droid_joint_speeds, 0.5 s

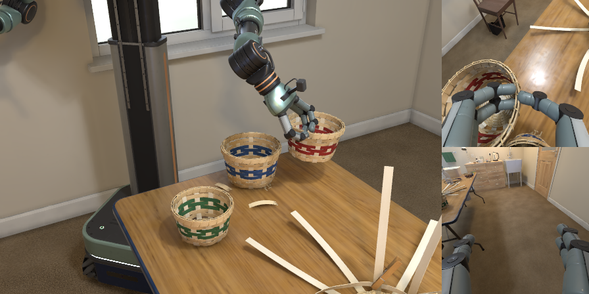R joints -17 29 108 67 -32 46, 514 -254 219, 78 45 -43, 50 -87 -1, 126, tips 0 -75 146, 12 74 147, -12 74 147. L joints 3 47 70 7 -74 159, 397 725 157, -3 64 -76, 96 -21 -21, 0, tips 0 11 129, 12 -7 130, -12 -6 130. Torso joints 821. Camera 1407 856 652, -84 -30 -46, -32 95 -3

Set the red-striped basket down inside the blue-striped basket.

[0.00, 0.00, 0.00, 0.00, 0.00, 0.00, 0.00, 0.000, 0.000, 0.000, 0.000, 0.000, 0.000, 0.000, 0.000, 0.000, -0.35, 0.20, 0.85, 0.17, -0.31, 0.10, 1.00, 0.000, 0.000, 0.000, 0.000, 0.000, 0.000, 0.000, 0.000, 0.000, 0.000]
